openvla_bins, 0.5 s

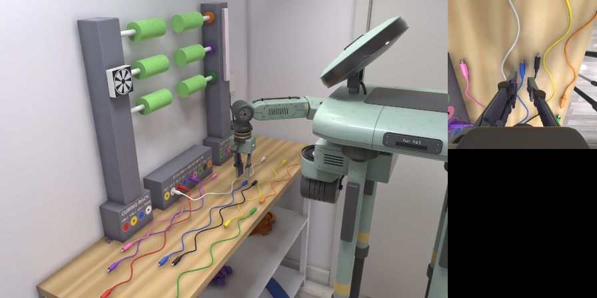R 75 88 1521, 4 91 41, 88 17 -44, 19. Base. Camera 753, -3 -92 -40

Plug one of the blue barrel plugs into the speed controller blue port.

129 141 134 128 128 128 41 128 128 128
